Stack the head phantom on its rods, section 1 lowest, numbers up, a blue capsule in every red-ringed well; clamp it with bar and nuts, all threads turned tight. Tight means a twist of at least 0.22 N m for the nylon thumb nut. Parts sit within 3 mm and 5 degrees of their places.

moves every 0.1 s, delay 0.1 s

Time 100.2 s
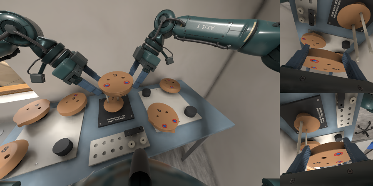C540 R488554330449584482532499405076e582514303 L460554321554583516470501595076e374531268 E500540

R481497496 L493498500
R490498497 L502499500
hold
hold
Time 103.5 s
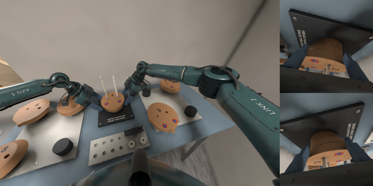C540 R475599351447583480532497405082e560542312 L445600341555582515470503595082e375546269 E500540

R503462502500504500500 L493462504500504503500
R499454502500508500500 L493454510500507505500
R495452503500512500500e505467495 L493452517500511507500
R493453504501515500500 L492453522499515509500
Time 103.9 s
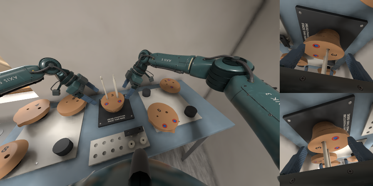C540 R477584352447583484526497403095e564533312 L441584343552584512475502597095e375541271 E500540

R492455504501516500500 L492454524499516510500
R491455504500517501500 L492454525500516510500
R491455504500516501500 L491455524501515510500
R492459503501515500500 L492459522500514509500
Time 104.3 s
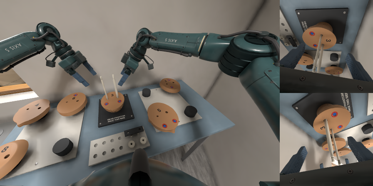C540 R473561354444583499499498400095e564516308 L437561355541591499502501600095e390529289 E500540

R494467503501512500500 L494467518500511507500
R496478502500508500500 L496478512500508505500
R498490501 L497490506
R499497500500501500500
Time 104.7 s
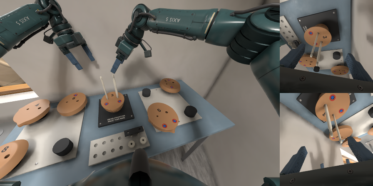C540 R471548355445583509483499401095e561509305 L435548361532595493517502599095e401522296 E500540

hold
L500500500
hold
B500503505
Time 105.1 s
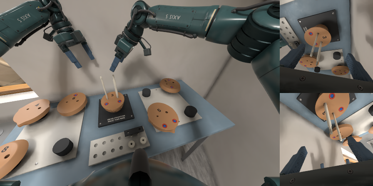C540 R471548355445583509482499402095e562509305 L435548361532595493517502599095e401522296 E500540

B500509514
B501515524
L498501500500500500500 B501521532
B500526539
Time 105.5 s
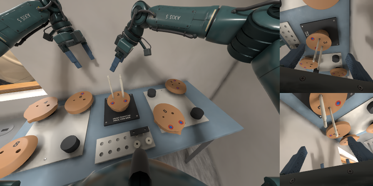C540 R471548355445583509483499402095e562509305 L435548361531595493517502599095e401521296 E500540

L500500500 B500530545
B500532550
B500534552
B500534553
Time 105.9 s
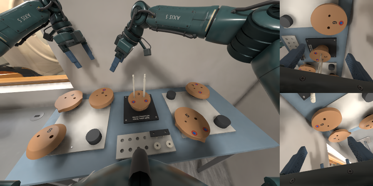C540 R471548355445583509483499402095e565509304 L435548361531595493517502599095e405521298 E500540

B500533552
B499532550
B499529544
B500525539
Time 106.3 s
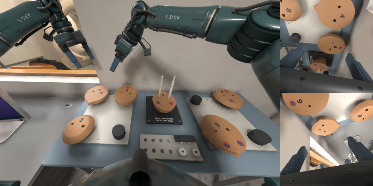C540 R471548355445583509483499402095e565509304 L435548361532595493517502599095e405521298 E500540

B501520531
B501514523
B500508513
hold
